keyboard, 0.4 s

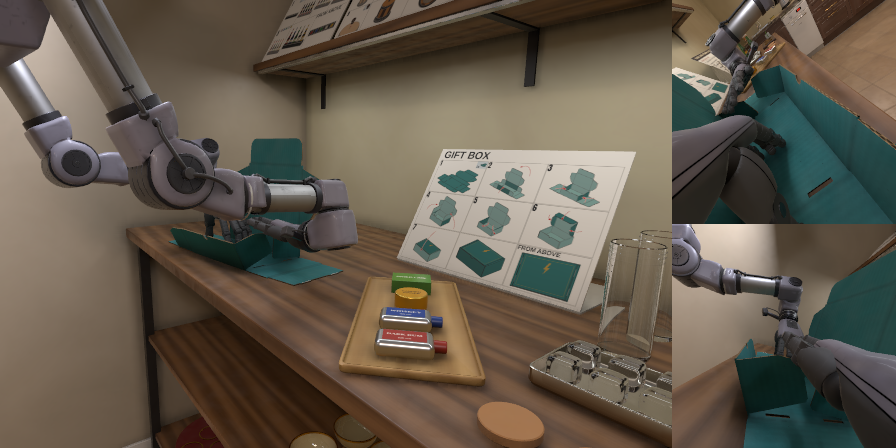R -163 242 909, -62 75 23, -34 -52 79, 30, tips 56 104 75, 30 143 97, 5 153 102, -20 144 98, -46 128 77. L -294 250 1076, 3 100 2, -73 1 69, 96, tips 15 12 123, 26 -106 124, 5 -107 125, -16 -106 122, -40 -102 103. Base. Camera 266, 0 18 98, 100 -1 0

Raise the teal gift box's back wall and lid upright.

R> a5 f7 s5 ring 0 1 -1 little 1 -3 4 L> x8
